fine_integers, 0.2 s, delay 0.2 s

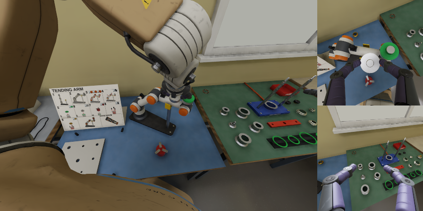R 529 -342 447, 85 15 -51, 17 -99 0, 66, tips 0 -42 146, 0 41 147. L 431 105 358, 55 10 -83, 14 -99 -2, 43, tips 0 30 146, 0 -30 146. Base. Head 24 47. Camera 91 30 663, 62 28 -73, 41 -91 0
52948,-34193,44706,-26487,-2274,-15045,6622,0,-4168,14614,0,4114,14682,43086,10495,35846,-29417,-2045,-8879,4335,0,3011,14563,0,-2984,14626,0,0,0,4205,8190

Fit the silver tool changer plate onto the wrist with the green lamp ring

52944,-34199,44710,-26485,-2276,-15043,6644,0,-4226,14607,0,4135,14681,45787,6668,38024,-30389,2429,-8006,2862,0,1447,14167,0,-606,13933,0,1,-2,4211,8190
